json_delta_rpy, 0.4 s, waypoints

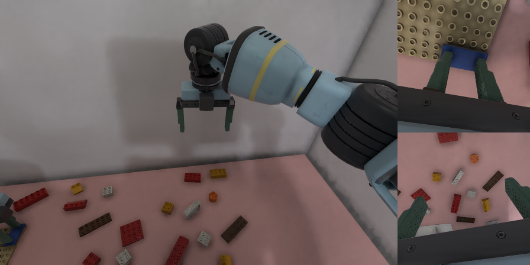R 590 -34 313, 0 0 -100, 0 -100 0, 110. L 457 552 32, 1 0 -100, 99 13 1, 33. Base. Camera 174 -3 634, 77 -3 -63, -3 -100 0

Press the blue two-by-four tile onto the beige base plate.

{"right": {"position": {"x": 0.1, "y": 0.0, "z": -0.2}}, "left": {"position": {"x": -0.1, "y": 0.2, "z": -18.6}, "rotation": {"roll": 0.0, "pitch": 0.0, "yaw": -0.2}, "grip": 0.11}, "base": {"forward": 0.0, "left": -0.1, "turn_left": 0.0}}
